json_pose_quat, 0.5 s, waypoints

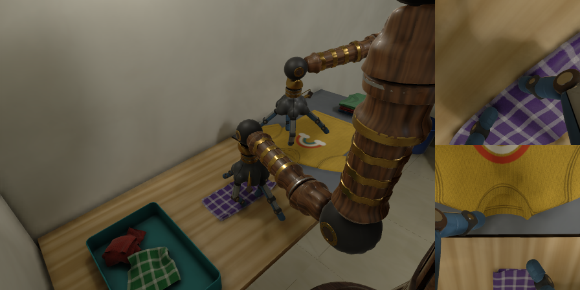R 576 -194 124, 1 0 -100, -70 71 -1, 88, tips 0 -53 179, 146 0 157, 0 54 179, -146 0 157. L 497 108 24, 0 0 -100, 1 100 0, 48, tips 0 34 179, 146 0 157, 0 -34 179, -144 0 160. Base. Camera -43 625 778, 67 -48 -57, -63 -78 -8
{"right": {"position": [0.576, -0.194, 0.124], "rotation": [0.008, -0.379, 0.925, -0.001], "gripper": 0.088, "thumb": [0.000, -0.053, 0.179], "index": [0.146, 0.000, 0.157], "middle": [0.000, 0.054, 0.179], "ring": [-0.146, 0.000, 0.157]}, "left": {"position": [0.497, 0.108, 0.024], "rotation": [0.002, -0.004, -1.000, 0.001], "gripper": 0.048, "thumb": [0.000, 0.034, 0.179], "index": [0.146, 0.000, 0.157], "middle": [0.000, -0.034, 0.179], "ring": [-0.144, 0.000, 0.160]}, "base": [0.000, 0.000, 0.000]}

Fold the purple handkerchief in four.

{"right": {"position": [0.576, -0.194, 0.123], "middle": [0.000, 0.054, 0.178]}, "left": {"position": [0.497, 0.108, 0.018], "rotation": [0.001, -0.004, -1.000, 0.001], "gripper": 0.043, "thumb": [0.000, 0.031, 0.179], "index": [0.146, 0.000, 0.158], "middle": [0.000, -0.030, 0.179], "ring": [-0.146, 0.000, 0.158]}}
